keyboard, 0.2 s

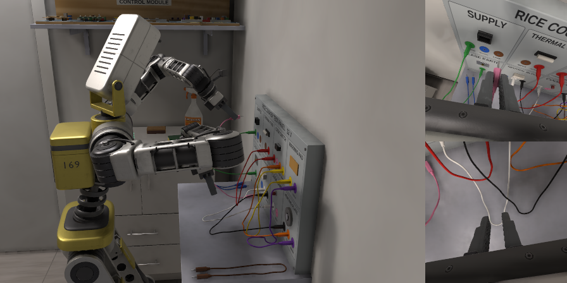R 7 562 1144, 32 95 4, 11 0 -99, 20. L 80 355 1325, 70 70 13, 20 -1 -98, 11. Base. Camera 685, 0 32 95, 100 -1 0

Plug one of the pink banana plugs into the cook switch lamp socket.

L> a5 r47 s3 e1 l2 x11
